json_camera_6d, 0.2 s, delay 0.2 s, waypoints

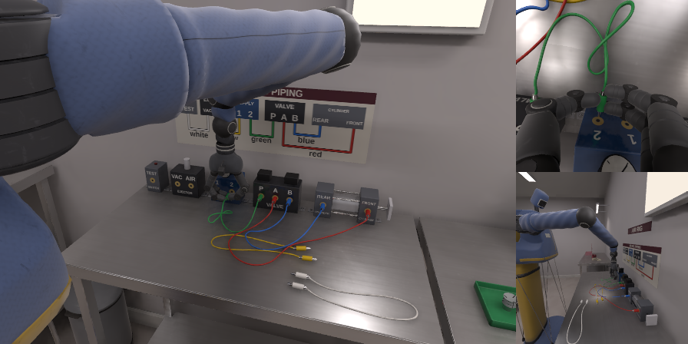R -105 92 1180, -1 90 44, -99 -8 15, 5, tips 0 -14 158, 15 13 160, -15 14 160. Base. Camera 636, 1 -90 -43
{"arm": {"position": [-0.105, 0.092, 1.180], "rotation": [-0.169, 0.434, -0.885, -0.986, -0.081, 0.148], "gripper": 0.005, "thumb": [0.000, -0.014, 0.158], "index": [0.015, 0.013, 0.160], "middle": [-0.015, 0.014, 0.160]}, "base": [0.000, 0.000, 0.000]}

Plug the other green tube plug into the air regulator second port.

{"arm": {"position": [-0.101, 0.088, 1.190], "rotation": [-0.166, 0.440, -0.882, -0.986, -0.077, 0.147], "gripper": 0.000, "thumb": [0.000, -0.001, 0.151], "index": [0.015, 0.003, 0.155], "middle": [-0.015, 0.003, 0.154]}, "base": [0.000, 0.000, 0.000]}
